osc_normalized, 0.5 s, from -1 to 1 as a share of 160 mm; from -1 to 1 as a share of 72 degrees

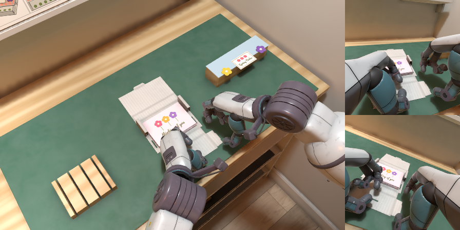R 562 -150 848, 5 21 -98, 100 -8 3, 37, tips 22 18 143, 22 98 144, 8 54 93. L 563 -65 837, 4 -57 -82, -100 3 -6, 8, tips 24 -38 133, 26 -78 135, 8 -54 93. Base. Camera 301 190 1579, 44 -31 -84, -61 -79 -2

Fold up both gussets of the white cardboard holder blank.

[-0.004, 0.009, -0.191, 0.000, 0.000, 0.000, 0.37, 0.000, 0.000, 0.000, 0.000, 0.000, 0.000, 0.000, 0.000, 0.000, 0.000, 0.007, -0.202, 0.000, 0.000, 0.000, 0.86, 0.000, 0.000, 0.000, 0.000, 0.000, 0.000, 0.000, 0.000, 0.000, 0.000, 0.000, 0.000]
